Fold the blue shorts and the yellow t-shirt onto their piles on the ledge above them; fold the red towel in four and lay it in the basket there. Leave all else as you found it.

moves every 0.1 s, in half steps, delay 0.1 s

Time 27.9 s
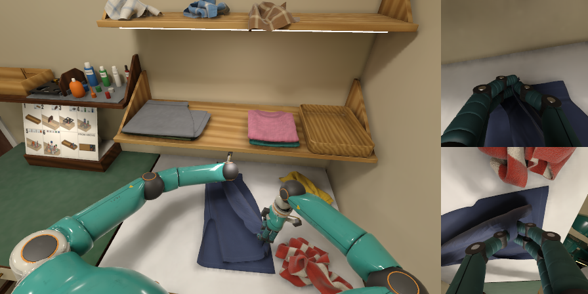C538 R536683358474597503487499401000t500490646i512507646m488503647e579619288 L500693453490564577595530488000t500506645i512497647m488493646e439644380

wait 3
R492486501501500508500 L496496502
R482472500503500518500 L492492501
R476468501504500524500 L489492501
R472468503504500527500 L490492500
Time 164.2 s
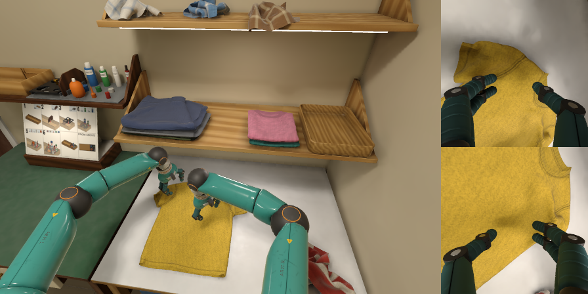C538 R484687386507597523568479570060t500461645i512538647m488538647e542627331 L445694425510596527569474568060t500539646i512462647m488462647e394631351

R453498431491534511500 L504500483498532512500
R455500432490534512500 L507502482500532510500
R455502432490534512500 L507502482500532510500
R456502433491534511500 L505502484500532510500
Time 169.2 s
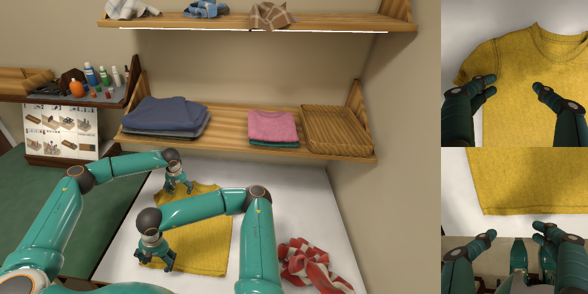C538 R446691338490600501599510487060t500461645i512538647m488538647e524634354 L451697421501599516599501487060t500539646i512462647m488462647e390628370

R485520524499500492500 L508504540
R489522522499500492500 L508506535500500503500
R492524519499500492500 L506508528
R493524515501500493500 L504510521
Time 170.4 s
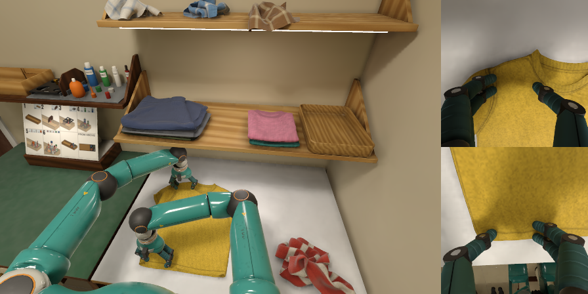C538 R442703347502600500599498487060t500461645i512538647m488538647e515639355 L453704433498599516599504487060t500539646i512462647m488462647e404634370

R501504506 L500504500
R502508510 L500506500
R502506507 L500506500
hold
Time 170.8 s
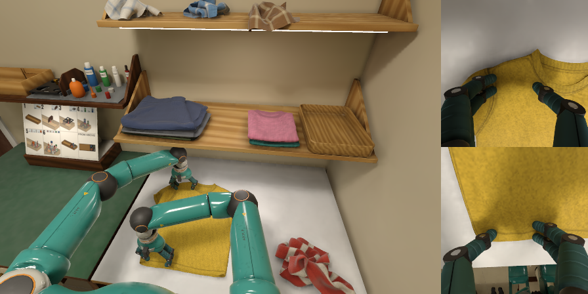C538 R442704348502600500599498487059t500461645i512537647m488538646e515639355 L453705433498599516599504487060t500539646i512462647m488462647e404635370

hold
Rm500499500
hold
Ri500501500
L502504501
L502506501
Rt500499500 L500504500
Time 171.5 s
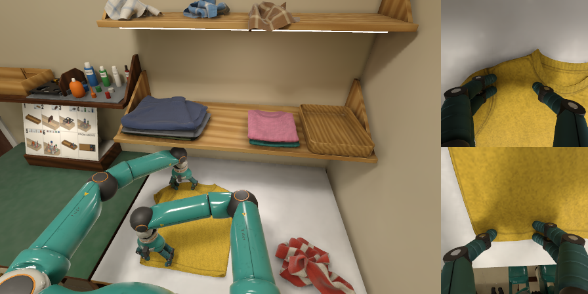C538 R442704348502600500599498487059t500461645i512538647m488538646e515639355 L454706433498599516599504487060t500539646i512462647m488462647e405635370

hold
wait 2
R503504500t500505500i500495500m500495500 L503504500t500495500i500505500m500505500
R506504499 L506504499
R507504501t500505500i500495500m500495500 L506504499500500503500t500495500i500505500m500505500
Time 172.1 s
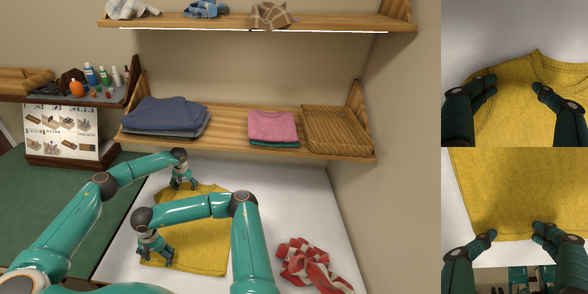C538 R443704348502600500599498487056t500463645i512536646m488536646e515639355 L454706433499599516599504487056t500537646i512464647m488464647e405635370

R507504501t500505500i500495500m500495500 L506504499t500495500i500505500m500505500
R507504501t500505500i500495500m500495500 L506504499t500495500i500505500m500505500
R507504501t500505500i500495500m500496500 L504504501t500495500i500505500m500505500
R507504501498500499500t500505500i500495500m500496500 L504504501500500503500t500495500i500506500m500506500
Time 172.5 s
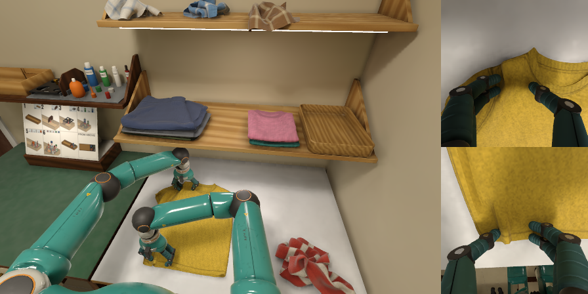C538 R444704348502600500599498487046t500468645i512531646m488531646e517639355 L456706433498599516599504487045t500532646i512470647m488469647e407635370

R507504501t500505500i500495500m500496500 L506504499t500495500i500506500m500506500
R508504499t500505500i500495500m500496500 L506504499t500495500i500506500m500506500
R508504499t500505500i500496500m500496500 L506504499500500503500t500495500i500506500m500506500
R507504498t500505500i500496500m500496500 L506504499t500495500i500506500m500506500
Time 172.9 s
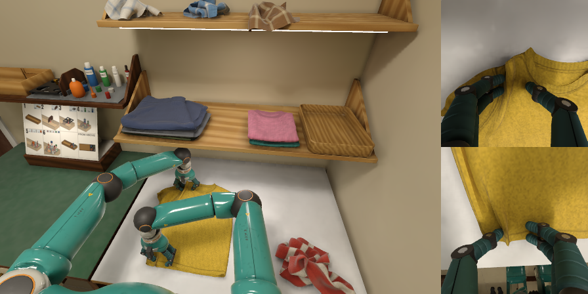C538 R445704347502600499599498487035t500473645i512525646m488526646e518639355 L457706433497599516599505487033t500526645i512477647m488475647e408636370

R507504498t500505500i500496500m500496500 L506504499499500504500t500495500i500506500m500506500
R508504499500500497500t500505500i500496500 L506504499t500495500i500506500m500506500
R508504499t500505500i500496501m500497501 L506504499500500503500t500495500i500506500m500506500
R507504501t500505500i500496501m500497501 L503504500502500504500t500496501i500506500m500506500
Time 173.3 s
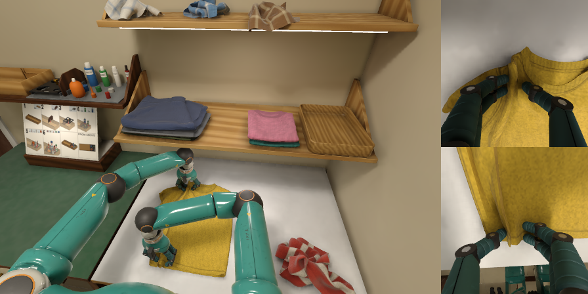C538 R447704347503600499599497487025t500479645i512520646m488521646e519639355 L458706432495599516599507487020t500520645i512484647m488482647e411636369

R508504499t500504500i500496500m500496500 L506504499501500506500t500496501i500506500m500506500
R508504499t500504500i500495500m500496500 L506504499t500495500i500506499m500506499
R508504499t500504500i500495500m500496500 L506504499500500503500t500495500i500506500m500506500
R508504499t500504500i500496500m500496500 L506504499t500495500i500506500m500506500
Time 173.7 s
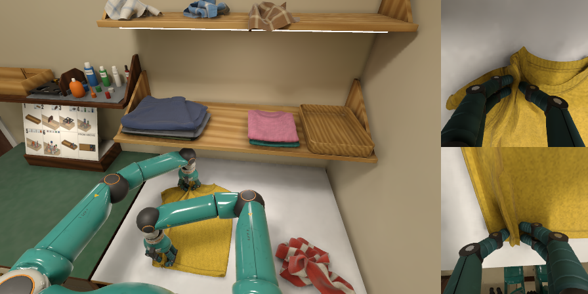C538 R448704347503600499599497487015t500484645i512515646m488516646e520639354 L460706432493598517599510487008t500515645i512490647m488488647e414636369

R507504501t500504500i500496500m500496500 L506502499t500495500i500505500m500506500
R506504499t500504500i500496500 L506502499t500495500i500507499m500507499
R506504499t500504500i500496500m500497500 Lt500494500i500507499m500508499
Rt500505500i500496500m500497500 L503504500t500498499i500505499m500504499
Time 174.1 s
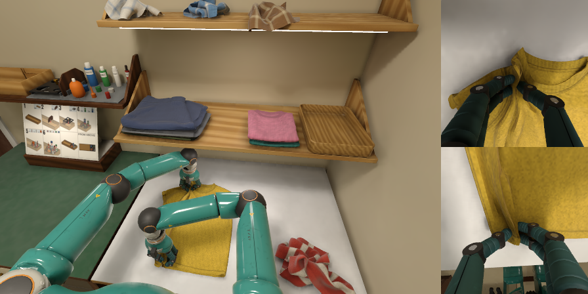C538 R449704347503600499599497487007t500488645i512510646m488512646e521639354 L461706432492598517599510487003t500512647i512493648m488491648e415636369

Rt500505500i500496500m500497501 Lt500486494i500512495m500512495
Rt500503500i500496500m500496501 Lt500476487i500521489m500521490
Rt500499500i500495500m500495500 Lt500468481i500527485m500526486
Ri500494500m500494500
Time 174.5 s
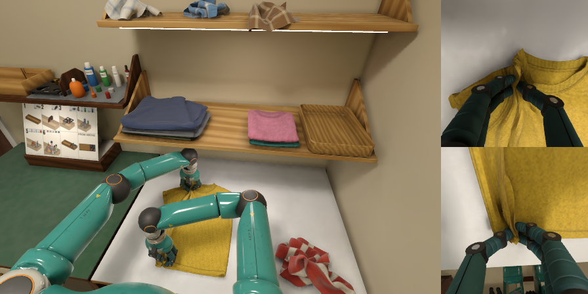C538 R449704347503600499599497487003t500489646i512508647m488509647e522639354 L461706432492598517599510487001t500511646i512494648m488493648e416636369

Rt500500499i500494499m500494499
Ri500498499m500494499
Rm500493499
R500504500t500506498i500495498m500496498 L502502501
R503496500500500497500t500517492i500487494m500488494 L506494499505500494500
R508486499499500494500t500526485i500479489m500481489 L510484498510500488500
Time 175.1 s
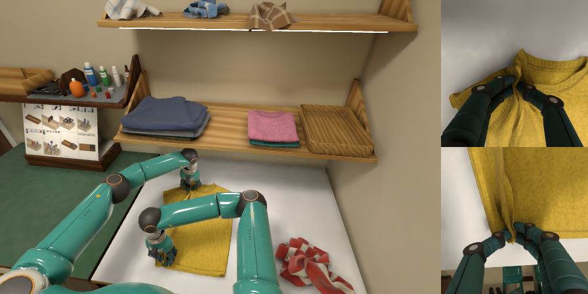C538 R450704347503600499599497487002t500487646i512506647m488505647e522639354 L461706432492598517599510487001t500511646i512494648m488493648e416636369

R511478499499500492500t500529483i500477488m500479488 L513476497513500485500
R513474497499500489500t500528484 L517470495515500481500
R515470497499500489500 L519466495515500479500
R518468497499500489500 L521464496516500477500
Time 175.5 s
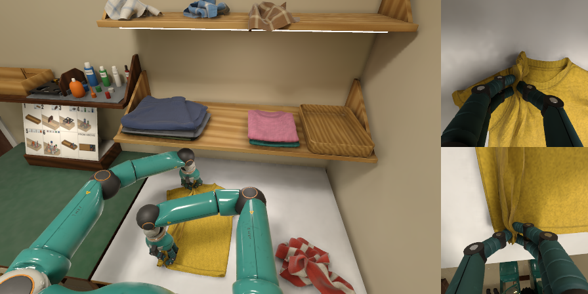C538 R452700346509600499599491487000t500489645i512504647m488504646e521636355 L464701432503596526599501487000t500511646i512494648m488494648e406632370

R521468496497500487500 L524464496519498477500
R521468496497500487500 L525464495519498477500
R521470496497500487500 L529462493516498477500
R521470496497500487500 L531462494515496479500
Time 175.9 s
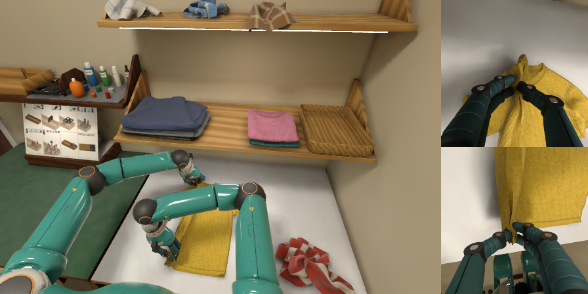C538 R457692346518598498597482487000t500489645i512504647m488504646e520630355 L470692431518590540598485487000t500511646i512494648m488494647e396629370

R522472495497500487500 L531464494514494480500
R524472496499500489500e498456496 L529466496514494480500
R524474496499500489500e499448494 L529468496514496483500
R521476496499500489500e497460495 L528470494514496483500
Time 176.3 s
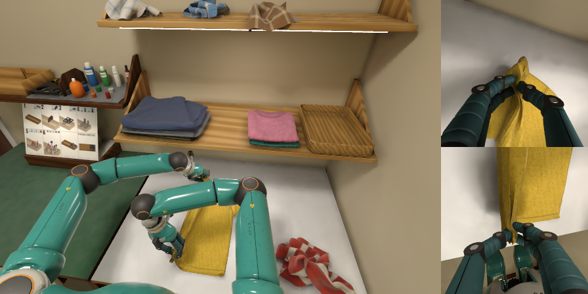C538 R462686345527596496595473487000t500489645i512504647m488504646e520624354 L477684430530581550595472489000t500511646i512494648m488494647e393627370

R521480496498500490500e501472496 L528472494513496485500
R518482497498500490500e501472496 L525476497511496486500
R518486497499500492500e499472494 L523478498510496488500
R515488497499500494500e499476494 L518482497509498489500
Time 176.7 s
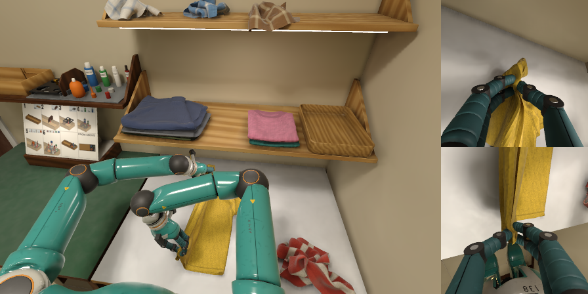C538 R467681344534594495593465487000t500489645i512504647m488504646e520616353 L483677429537572559592462488000t500511646i512494648m488494647e392627370

R507492498498500496500e503484497 L511490499
Re500498500
R500500500
L500500500
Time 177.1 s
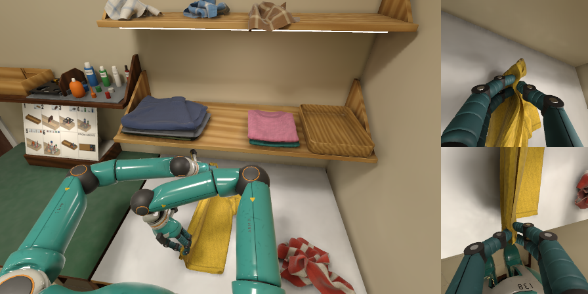C538 R469679344537593495592462488000t500489645i512504647m488504646e520612352 L486675429540568562590458488000t500511646i512494648m488494647e392627370

hold
hold
hold
hold
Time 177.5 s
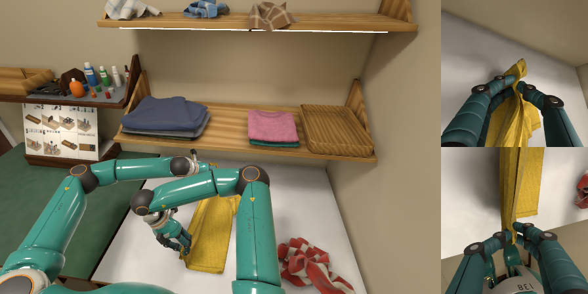C538 R469680344537593495592462488000t500489645i512504647m488504646e520613352 L486675429540568562590458488000t500511646i512494648m488494647e392627370

hold
hold
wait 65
R494504501 L493508502
R487510503 L485514503
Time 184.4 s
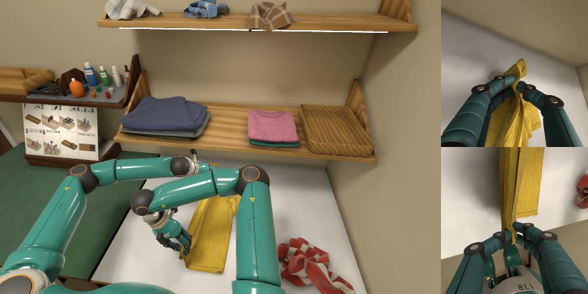C538 R469680344537593495592462488000t500489645i512504647m488504646e520613352 L486675429540568562590458488000t500511646i512494648m488494647e392627370

R482514503 L475518505500500497500
R479516504 L472518506
R476516504500500497500 L469516506498500496500
R472516503499500494500 L465514505497500495500e465502495
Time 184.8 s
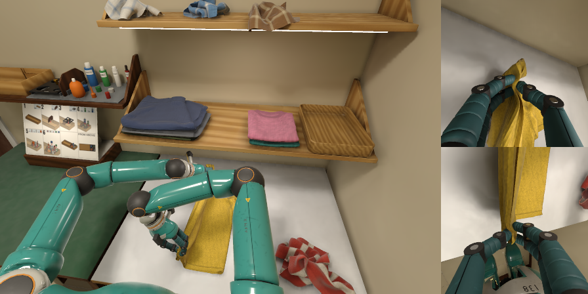C538 R465682345537593495592462488000t500489645i512504647m488504646e516615353 L481678430541567562590457488000t500511646i512494648m488494647e388629370

R469516503499500492500 L461514507497500495500
R466516503499500492500 L460512508497502495500
R466516503498500493500e453496495 L460510508497502495500
R466514503499500494500e446482490 L458508507497502495500
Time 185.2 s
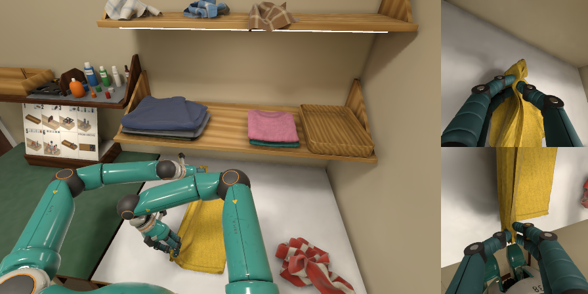C538 R459686345543590494589457488000t500489645i512504647m488505646e507617353 L473681431544567560588454488000t500511646i512494648m488494647e380630368

R468512505499500494500e451494491 L461506507497502495500
R469510503499498494500e455504492 L464504506497500495500
R472510503e464510494 L469502506498500496500
R476508504500500497500 L473504504498502496500
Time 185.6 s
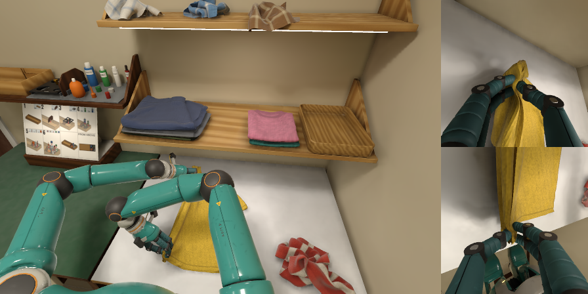C538 R452688346547588493587453488000t500490645i512504647m488505646e496616351 L464682432547567558586450489000t500511646i512494648m488494647e371630366

R486504501 L485500503
L494500501
hold
hold
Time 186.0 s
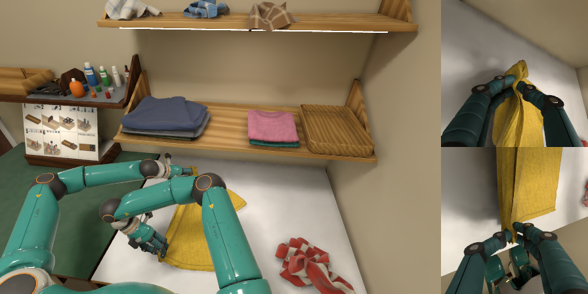C538 R448690347548587493587451488000t500490645i512504647m488505646e492618350 L460683432549566557585448488000t500511646i512494648m488494647e368631364

hold
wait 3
L502502501
R497506500500500497500 L499508502498500499500
R494512501 L493514502
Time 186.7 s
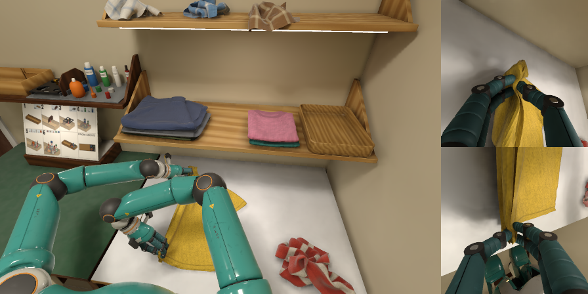C538 R448690347548587493587451488000t500490645i512504647m488505646e492618350 L460683432549567557585448488000t500511646i512494648m488494647e368631364

R494516501500500497500 L490518502498500499500
R492516501498500496500 L490518502497500497500
R492516501499500494500 L489520504497502497500
R489516501499500494500 L486522504497502497500
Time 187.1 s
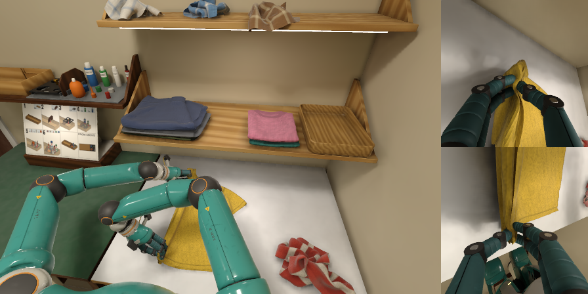C538 R447693347551586493585449489000t500490645i512504647m488505646e489620350 L458686433550567555584447489000t500511646i512494648m488494647e367632364

R486516501499500494500 L486522501495502496500
R484514500e468502489 L485522503497502495500
R482512500499500494500e469496485 L481522505495502493500
R480510502499500494500e464500484 L479522504494504495500
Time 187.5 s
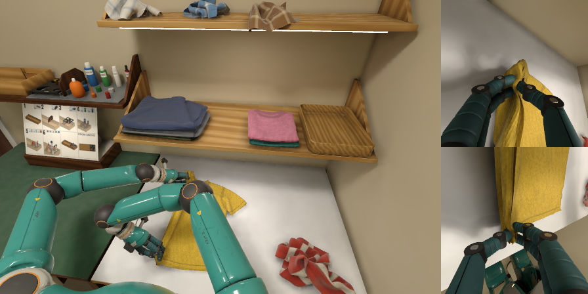C538 R444696347554584493583445489000t500490645i512504647m488505646e483622348 L455692433553567552582444489000t500511646i512494648m488494647e365634363

R479510504499500494500 L479522504495504496500
R477510502499500494500 L479520506497504495500
R477512502499500494500i500478487 L481522505494502495500
R479510504499500494500 L479520504494502495500
